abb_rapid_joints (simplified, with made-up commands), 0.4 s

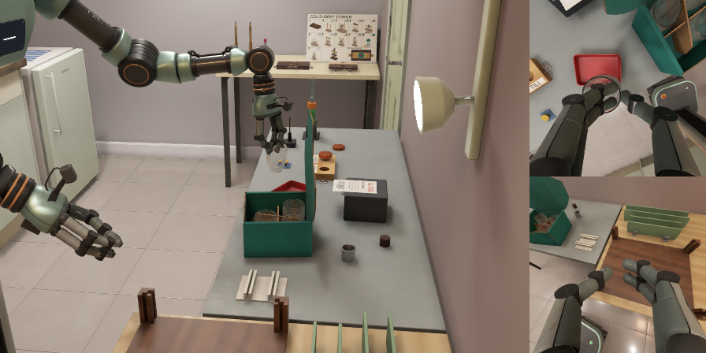R joints -14 23 123 38 -56 72, 499 -219 1042, 70 37 -62, 47 -88 0, 13, tips 0 -16 145, 12 15 146, -12 15 147. L joints 29 30 64 32 -90 54, 571 466 967, 14 -7 -99, -40 -92 1, 2, tips 0 11 145, 12 -8 146, -12 -8 146. Torso joints 870. Base. Camera 999 -948 1521, -28 88 -40, 95 30 -1
T_ROB_R: MoveAbsJ [-13.9,23.1,122.6,37.7,-55.9,72.4], v10, fine, tool0;
T_ROB_R: g_MoveTo 13.4;
T_ROB_R: Set_thumb [0.0,-15.7,145.4];
T_ROB_R: Set_index [11.5,14.7,146.4];
T_ROB_R: Set_middle [-11.5,14.8,146.5];
T_ROB_L: MoveAbsJ [29.1,30.1,64.5,31.5,-89.6,54.3], v10, fine, tool0;
T_ROB_L: g_MoveTo 2.2;
T_ROB_L: Set_thumb [0.0,11.1,144.8];
T_ROB_L: Set_index [11.5,-8.0,146.4];
T_ROB_L: Set_middle [-11.5,-8.3,146.4];
Set_torso [870.2];
Set_base [0.0,0.0,0.0];

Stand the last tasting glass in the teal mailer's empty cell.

T_ROB_R: MoveAbsJ [-14.0,23.1,122.6,37.7,-55.9,72.4], v10, fine, tool0;
T_ROB_R: Set_thumb [0.0,-15.2,145.8];
T_ROB_R: Set_index [11.5,14.8,146.8];
T_ROB_L: MoveAbsJ [31.3,22.4,68.6,20.3,-96.3,82.6], v150, fine, tool0;
T_ROB_L: g_MoveTo 0.0;
T_ROB_L: Set_thumb [0.0,-3.5,138.2];
T_ROB_L: Set_index [11.5,2.7,141.7];
T_ROB_L: Set_middle [-11.5,3.4,141.2];
Set_base [0.0,0.1,0.0];
